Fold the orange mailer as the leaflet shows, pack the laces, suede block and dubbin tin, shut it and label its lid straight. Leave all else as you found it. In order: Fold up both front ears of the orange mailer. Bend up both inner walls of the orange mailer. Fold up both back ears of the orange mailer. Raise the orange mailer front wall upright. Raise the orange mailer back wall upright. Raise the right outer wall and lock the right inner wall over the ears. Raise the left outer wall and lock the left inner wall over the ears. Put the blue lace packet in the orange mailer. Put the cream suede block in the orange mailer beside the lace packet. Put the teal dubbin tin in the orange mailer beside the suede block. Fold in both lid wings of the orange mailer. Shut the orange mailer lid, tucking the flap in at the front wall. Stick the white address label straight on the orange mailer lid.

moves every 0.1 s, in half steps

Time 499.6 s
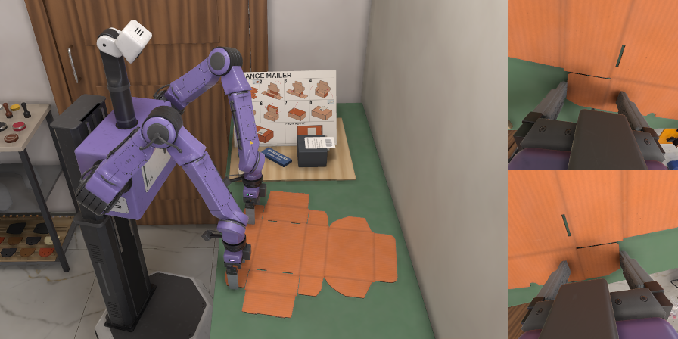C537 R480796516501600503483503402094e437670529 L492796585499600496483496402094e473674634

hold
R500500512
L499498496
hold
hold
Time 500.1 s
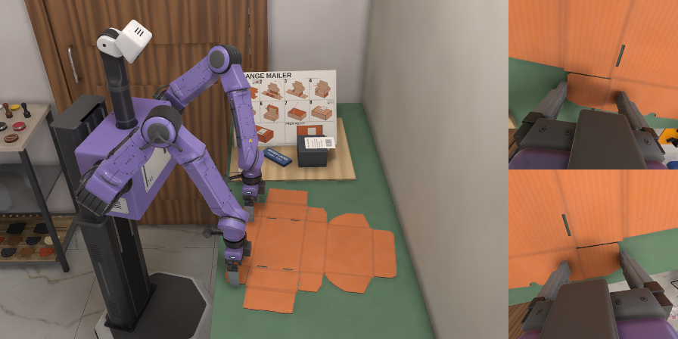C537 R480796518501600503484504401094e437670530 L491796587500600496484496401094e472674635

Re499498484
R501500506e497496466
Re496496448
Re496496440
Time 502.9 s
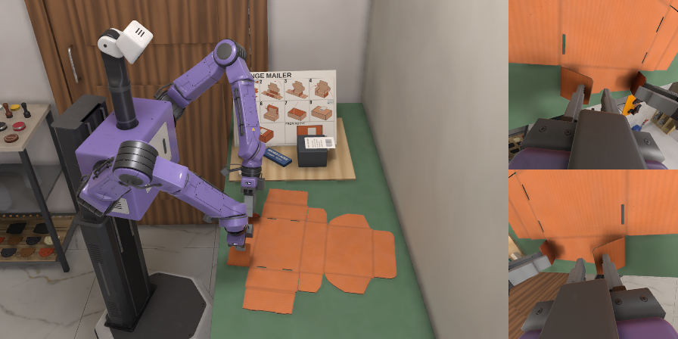C537 R483784536507590543485544411034e426671492 L488784567493590457485456411035e475677652

R502546532512500498500 L492546471
R503546526 L495546474
R503538516502500500497 L498540482498500500497
R502528510 L500528490
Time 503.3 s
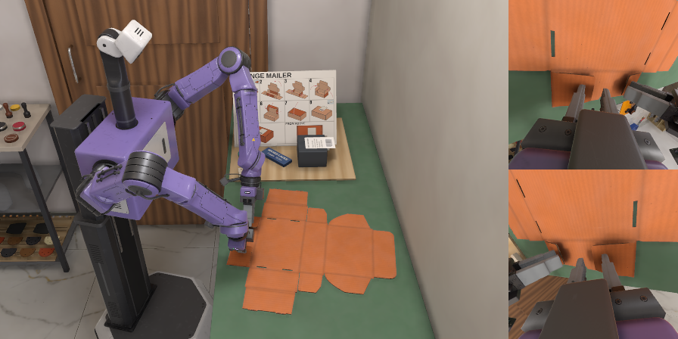C537 R484790540508588546486547413032e431677490 L488790564493589454486453413032e479682647

R499506504 L500506498
R497478496498500500500 L499478504502500500500
R497454486492500502500 L501454514508500498500
R497438472484500503500 L503436528516500497500
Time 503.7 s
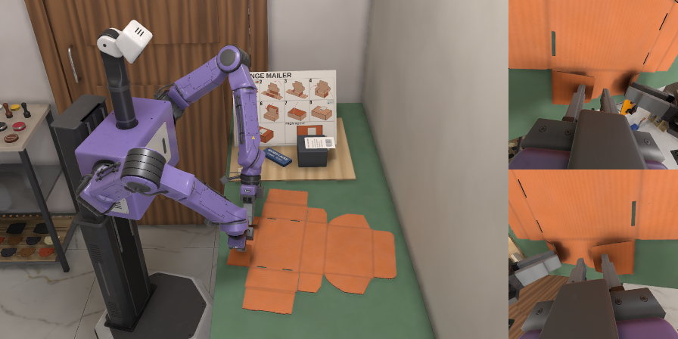C537 R484787539507589544485545412031e431676491 L488787565493589456486455412032e478681648

R496428458474500503517 L508428541526500495517
R500424447466500505500 L516424552534500495500e451442510
R511434431464500505536 L532434561536500495526e460456512
R534460414469500506500 L559460572530500496500e480480520
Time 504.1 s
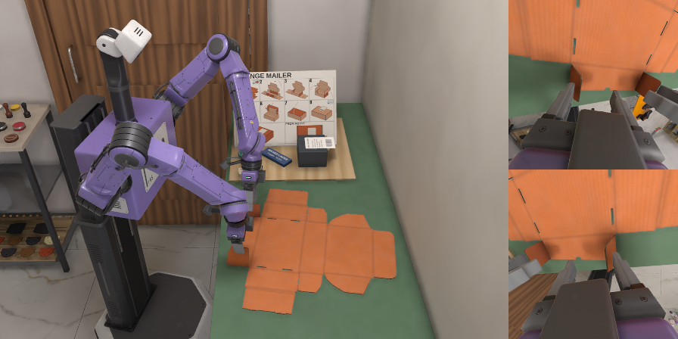C537 R484775530505596528485528405069e424664500 L491775573496596472484472405069e471672650

R553488398476500505517 L581488580524500497517e499502527
R564508389480500504500 L594508585520500498500e512518530
R563522388482500504507 L597522587518500498508e518526527
R557534387482500504500 L591534590518500496500e522530520
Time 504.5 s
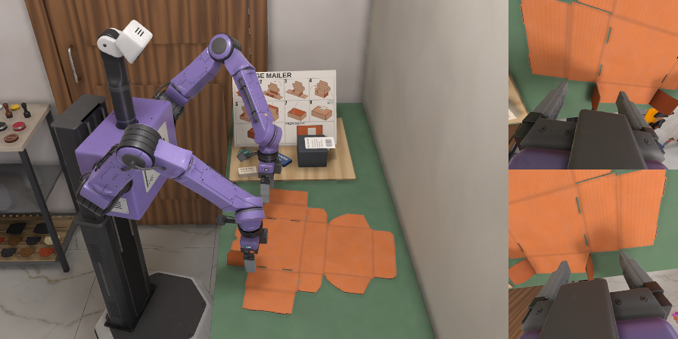C537 R494777512503599517484517403093e428667502 L506777587497598483484483403094e472673655

R552546390484500501500 L583546592518500496500
R546558391484500501500 L577560591518500496500
R539562400484500501500 L567562582516500497500
R530558416486500501500 L554556569514500497500
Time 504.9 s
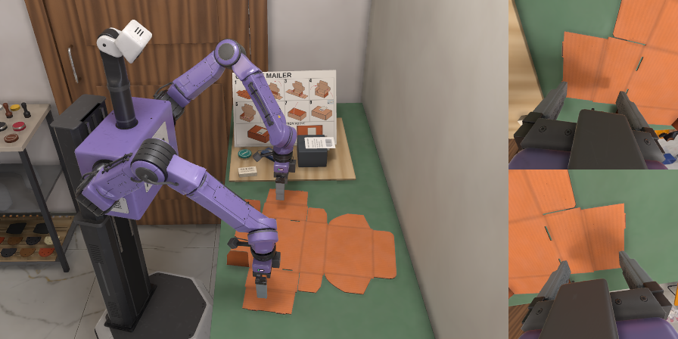C537 R500784497501600509484510402093e436676499 L517784600498600491484491402094e476679656

R521542443490500500500 L538540549
R510524467 L520522529
L509508513504500497500
hold
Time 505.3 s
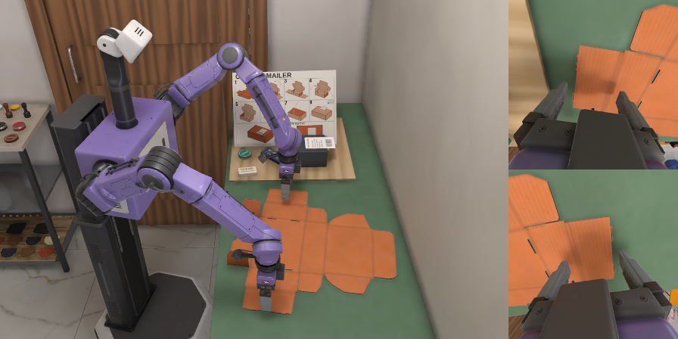C537 R503790489501600505484505401093e439681498 L522790606499600495484495401094e478682656

hold
hold
hold
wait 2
R500506500 L498506498
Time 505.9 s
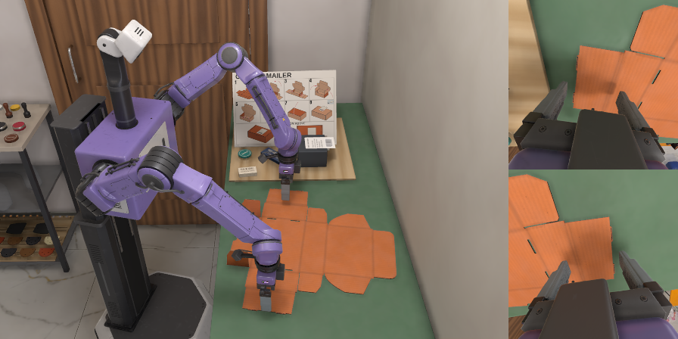C537 R503790489501600505484505401093e439681498 L522790606500600496484496401094e478681656

R500512500 L500512498
R498522498 L500522498
R498528498 L502528498
R496532501 L499532496498500500500
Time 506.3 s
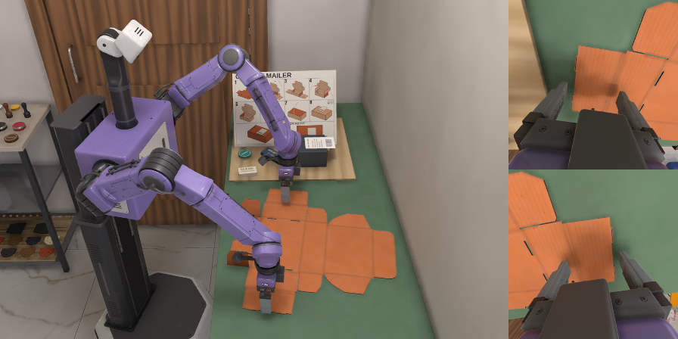C537 R503792489501600505484505401093e440682497 L522792606500600496484496401094e479683655

R499530504 L499530494e514522497
R500520510 L498522490
R503512514 L497510486
R504504518 L496504482
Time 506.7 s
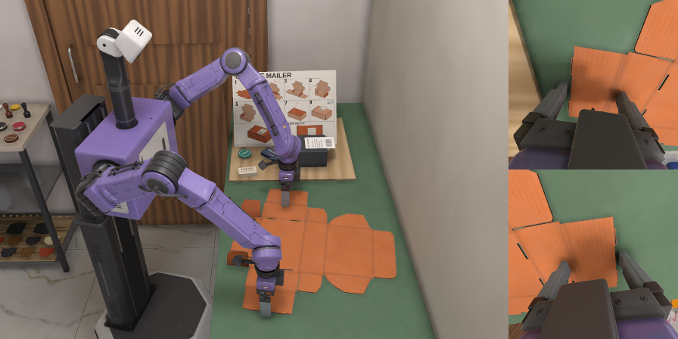C537 R503796490501600505484505401093e442684498 L522796605499600495484495401094e480685654

R504504520 L496504478
R504502518 L496502480
R502502512500500500500 L499502486498500500500
R502500512492500502500 L500500488506500499500
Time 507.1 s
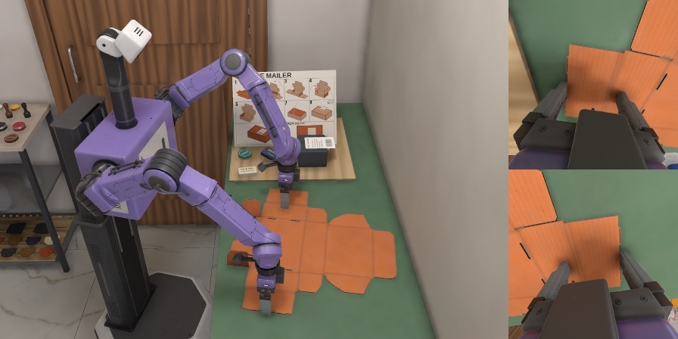C537 R503796492501600503483503401094e442684500 L522796603500600497483497401094e481685651

R502498512482500504500 L500498488516500497500
R502494512476500505500 L499494486524500495500
R503492514478500504500 L499490484524500495500
R504480520490500502500 L498480480510500498500
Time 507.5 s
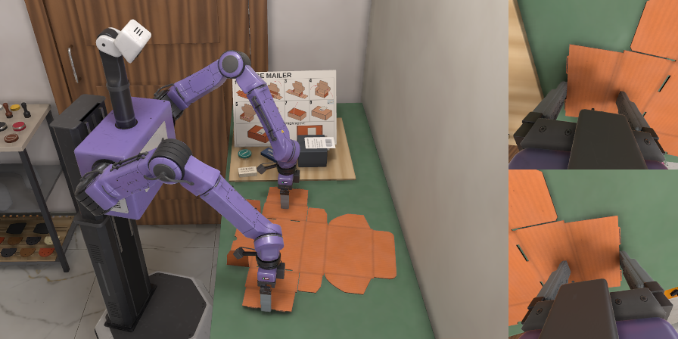C537 R503795492499600491483491402094e445682508 L522795603502600509484509402094e480683643

R505470524506500499500 L497468476494500501500
R506456531520498498500 L496454468480500504500
R506448540530498496500e465476448 L493444463470500504500
R507450544532498496500e465480446 L491446457468500504500
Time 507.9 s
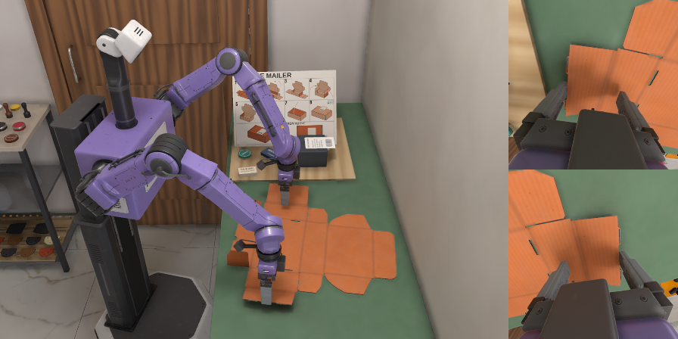C537 R503788494499600494483494402094e442678507 L521788601501600506483506402094e478680645

R509456547534500495500 L492452451466500505500
R510462551536500495500 L491460447465500507500
R511470557540500494500 L490466441461500508500e503518558
R511480567544498493500 L489480433457500509500
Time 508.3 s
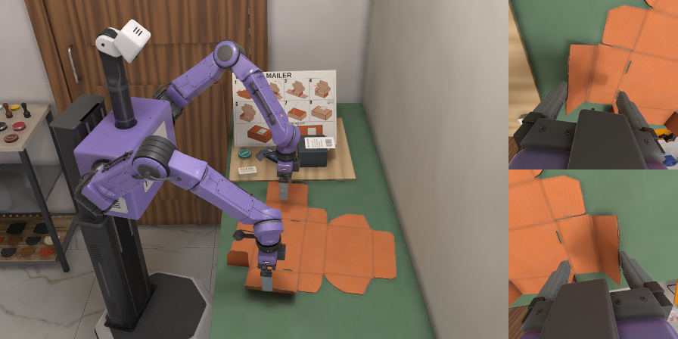C537 R505779501502599510483510402094e436675500 L520779594499599489483489402094e476679653

R512494573546498493500 L490492427455500509500
R512508573548500495500 L490508427453498509500
R513522567546500495500 L491522433455498511500
R509530547538500497500 L494530450463498509500
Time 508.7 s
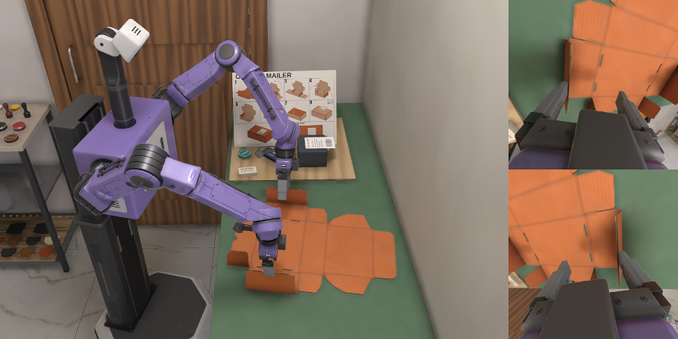C537 R506775512507595531485532406091e434677493 L518775583496595468484468407092e478683659

R505532524526500499503 L497532474
R503510485504502501500 L508512511496500501500
R491490447480500502500 L509490553520500496500
R486486411464500505500 L516486591535500493500e481464496
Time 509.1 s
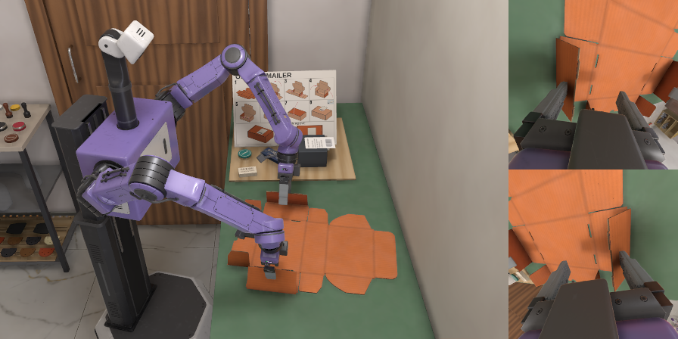C537 R507779511506593536484536408094e434680490 L519779583494593464485463408094e479686662

R499492392458500506500 L533492604541500492500
R540500404463500507500 L570502578538500495500
R584506432469500506500 L601506537532500496500
R615510465476500505500 L620510497524500497500
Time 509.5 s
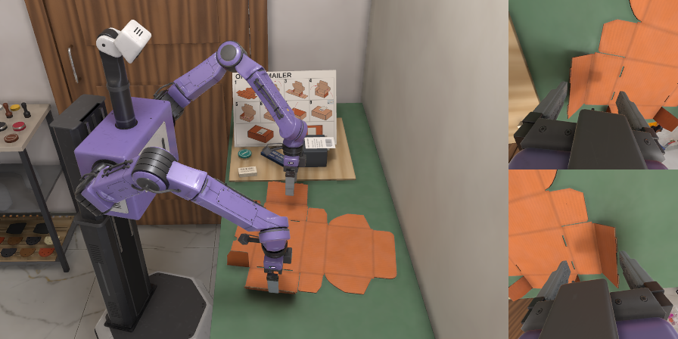C537 R511778496502599516483516403094e438681496 L528778596497599484484483403094e478683658

R626518489480500502500 L620516470520500496500
R609536525486500501500 L595534442514500497500
R582554555490500500500 L560552423511500496500e535580397
R554558569492500500500 L529558421e524572414
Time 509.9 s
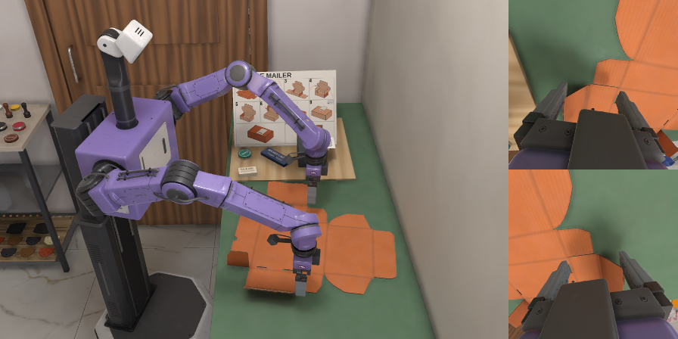C537 R529783497500600507483507402094e451697504 L544783589498600493484493402094e485694641

R533550563 L511552431
R517532544 L502534457502500498500
L499516476
R502506508
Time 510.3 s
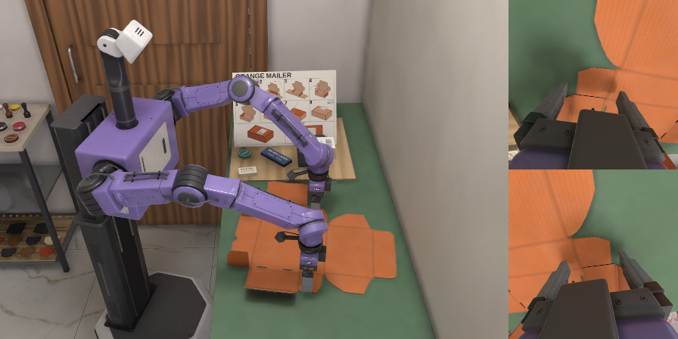C537 R533790505500600505483505402094e455704510 L546790580499600495483495402094e487701632

hold
hold
hold
R502506500 L500506500
R502512498 L500512500
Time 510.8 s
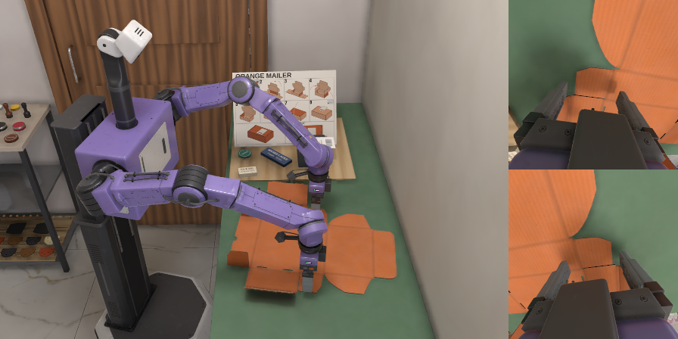C537 R533790506501600505483505402094e455705510 L546790580499600495483495402094e487701632

R504522497 L502522500
R504528497 L502528498
R502532500 L501532496
R502530502 L501530494
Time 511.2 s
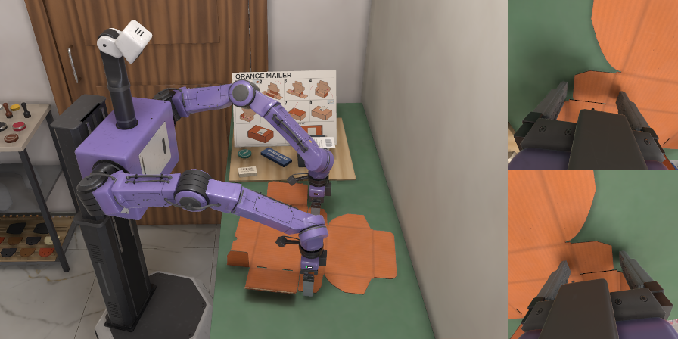C537 R534794505501600505483505402094e456708510 L546794580499600495483495402094e487704631

R502522508 L500522490
R503510514 L497512486
R504504520 L496504482
R504504522502498500500 L498504480
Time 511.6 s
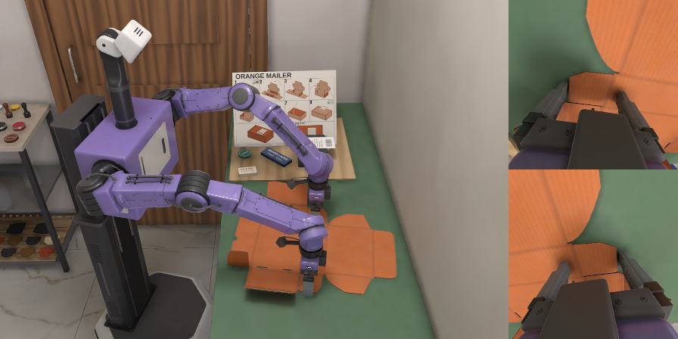C537 R534796507501600504483504402094e456710511 L546796578499600496483496401094e487706629

L499504484
R502502510500498500500 L500502488
R502502508492500502500 L498500490508500498500
R502498510482500504500 L498498490518500496500
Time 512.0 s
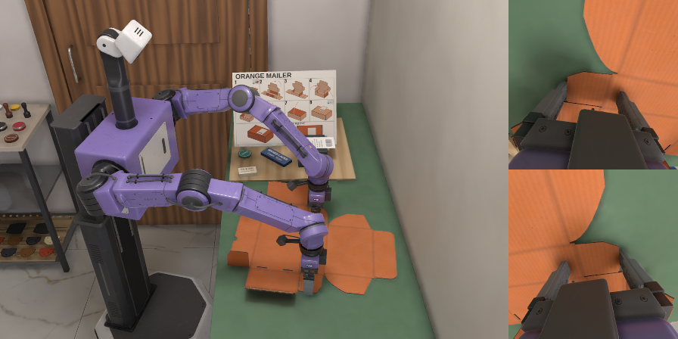C537 R534796508501600502484502401094e456710513 L546796577500600498483498401094e487707627

R502494510476500505500 L498494490524500495500
R502490510476500503500 L498490488524500497500
R503480514488500502500 L497478484510500500500
R504468520504498499500 L496466480496500501500
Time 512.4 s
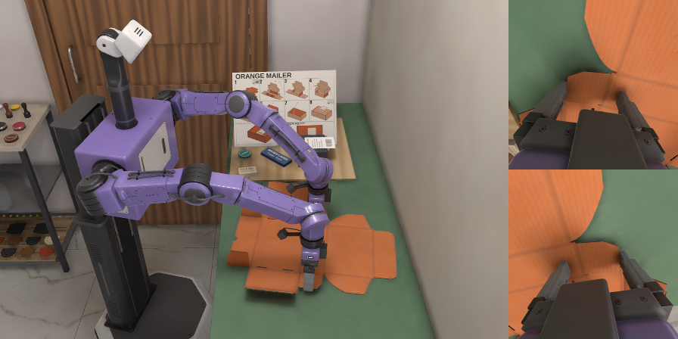C537 R534794508498599489483489402094e457709518 L546794576502599511484511402094e485707620

R505452527520498496500 L495452474480500502500
R505444534527498495500 L491444467472500503500
R504446540530500496500 L490444461469500506500
R507452544530500496500 L491450457471500506500
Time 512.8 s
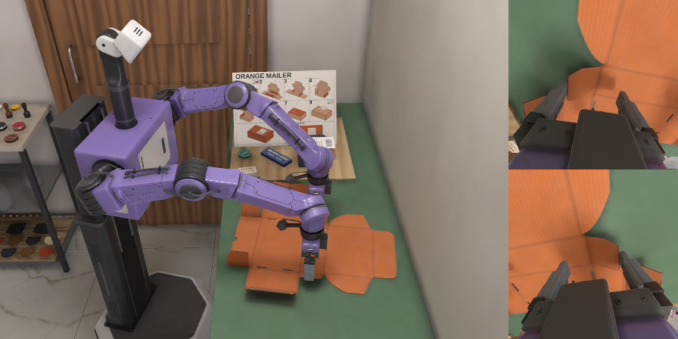C537 R535784512501600501483501401094e456703516 L545784572500600498484498401094e485702624

R510458549534500495500 L492458451469500506500
R511464553536500495486 L491462447465500507486
R508478551540500494500 L491476447461500508500
R508496551542500496471 L494492448459500508468e512514540
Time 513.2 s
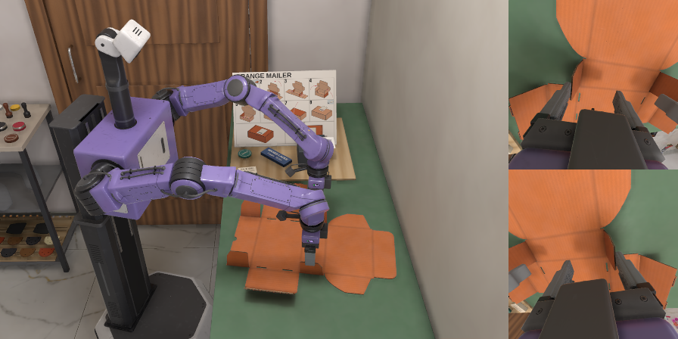C537 R536777519504599516484516403080e454700512 L543777566498599483484483403081e485699628

R508514539542500496500 L498514460461500508500e515524546
R508528529540500496480 L500528467463500507479
R507542523536500495500 L499542474465500507500
R507546523530500496500 L499546476471500506500
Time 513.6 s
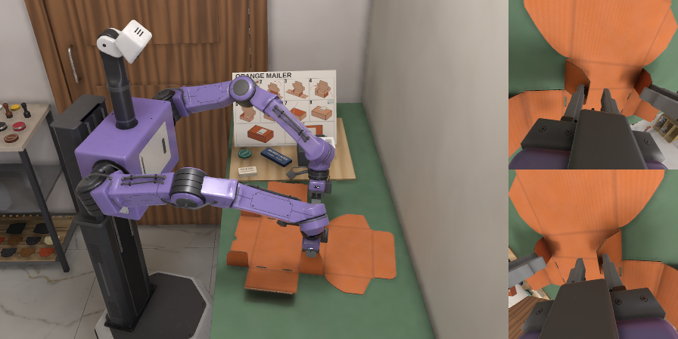C537 R537781525507592539485539409034e454704507 L543781559493592461485461409034e488703634

R506544529522500496500 L494544471478500502500
R503546534514500497500 L494546469486500501500
R503548528 L494548471
R504544522504500499497 L498544478496500501500
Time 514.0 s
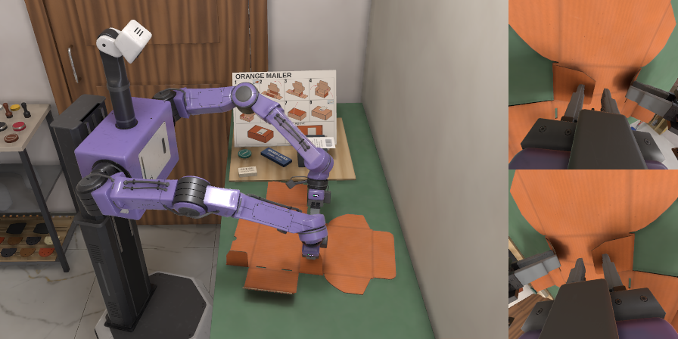C537 R538789530508589546485546413033e455710506 L542789555492589454485454413034e489710634

R502534512 L500532488
hold
R498490500498500500500 L498488502502498500497
R498466492494500501500 L500466508504500499497
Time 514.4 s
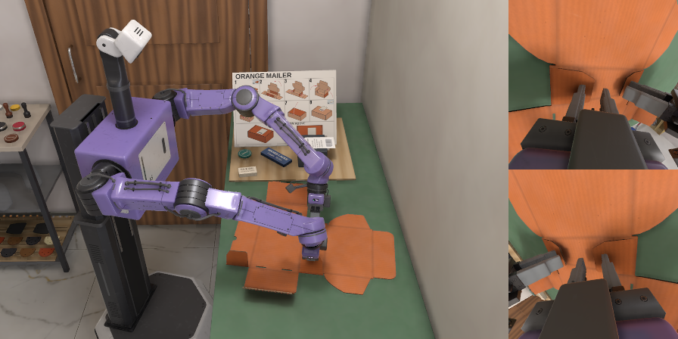C537 R538791531508588546485547413031e455712507 L542791554492588454485453413031e489712633

R498442478486500503500 L504442522512500498500
R493430465478498504515 L505430534520502496514
R482422459470496504500 L502426540529506494500
R467422460464490503507 L498428539533512491507
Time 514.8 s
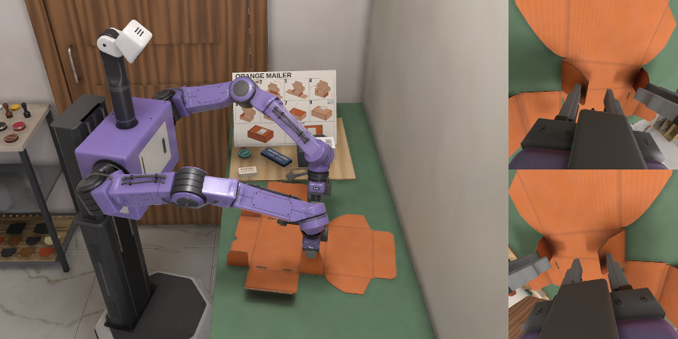C537 R536779526506594535486535407052e454704507 L542780559494593465483464408052e488703633

R444442472469478500500 L492446530529524490500
R418466488479466498505 L485464519518536490504
R398486500489456496500 L480482510513544491500e496492503
R389494508493452495506 L476490505507548493505
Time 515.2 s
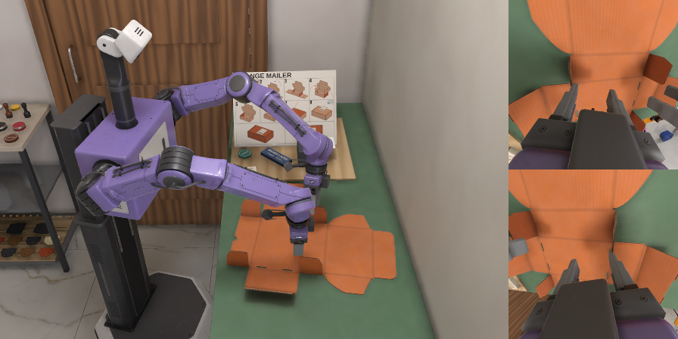C537 R524773523502597524504523403063e447687507 L540774562494597477463476410061e486698632

R388496510493450495500 L476496505505548493500
R388498510493450497505e440436473 L476498503505548493504
R388498510493450497500 L476498503503548493500
R390498510495450497506 L478498502503548493505
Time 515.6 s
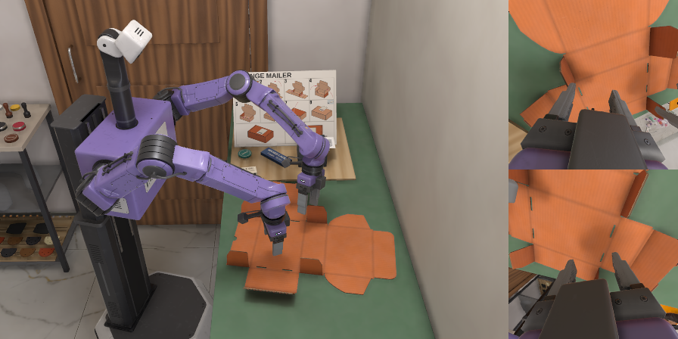C537 R507773525499598520528519406068e437675503 L537773563492598480442479421064e486697633

R390498510495450495500 L476498503503548493500
R390498510495450495505 L476500503505548493504
R388496510493452495500 L478502502505546493500
R390496510493452497506 L478504502505546493504
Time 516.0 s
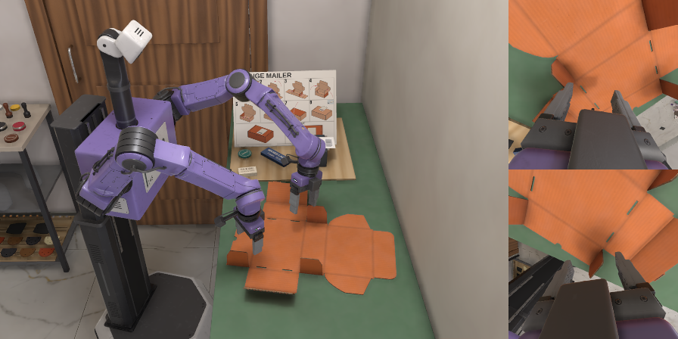C537 R489773526498599516554515417079e427667500 L533773563491598485422484440073e486697634

R390498510493452497500 L480506502505548493500
R392498509495450497505 L480510502505548493505
R392498509495450497500 L482516502505548493500
R393498507495450497503 L482522502505548493504
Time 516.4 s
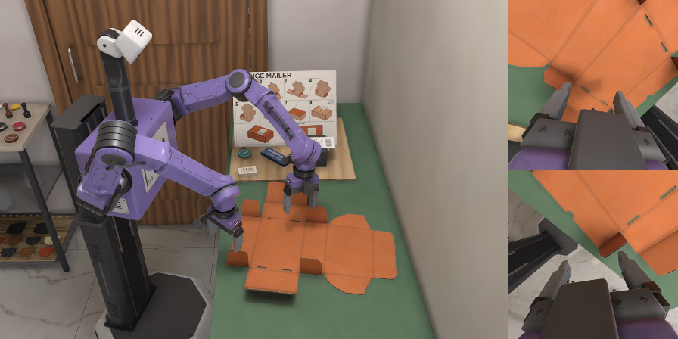C537 R469772528496599511577510437093e416661498 L529775564492599490407489466087e486697633

R403506505493452495500 L486534501505548493500e506518501
R419518504493452495500 L490546502506546491504e508524498
R443536499491452496500 L495560503506546491500
R464552495491452496500 L496570503506546491504
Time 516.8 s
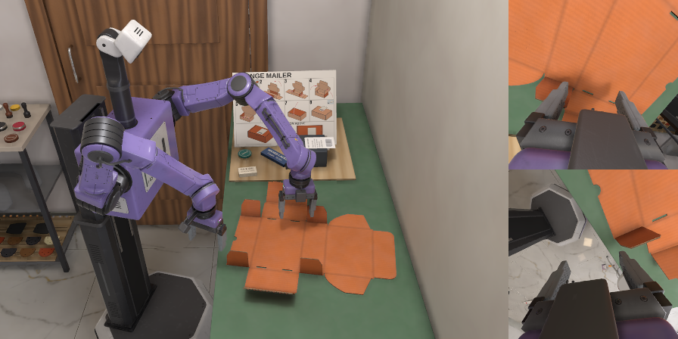C537 R457775528497600507590505457093e409658497 L527781564494600495401494489090e487700633

R480564492491452494500 L498574502506546491500
R490566492491456494500 L498574502506544489500
R495548495493468495500 L498568502504532491500
R497526496 L498558500503518495500
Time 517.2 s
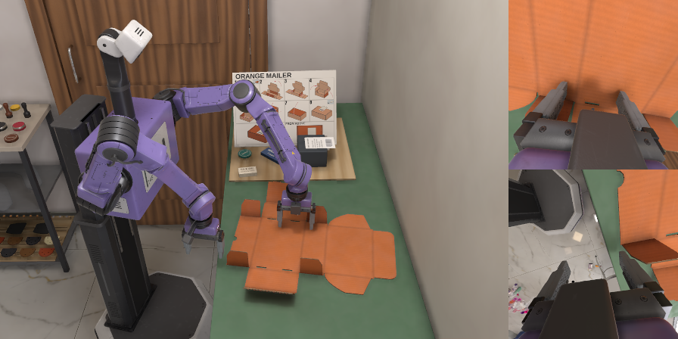C537 R455785527500600500598501482093e416660501 L527795564499600499401499515094e488705631

L498538500
hold
L498518500
hold
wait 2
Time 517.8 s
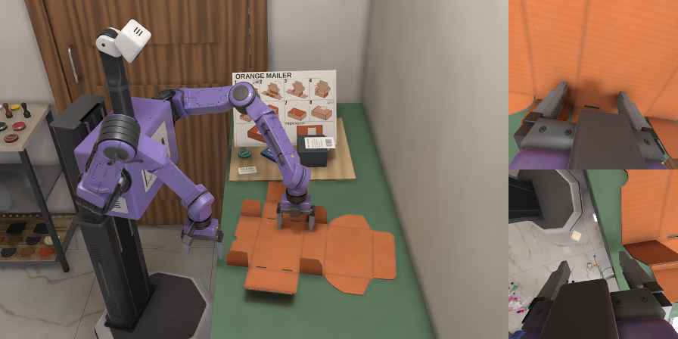C537 R454786527500600500599500484093e417660502 L527796564500600500401500516094e488707630

hold
R506502499
hold
hold
hold
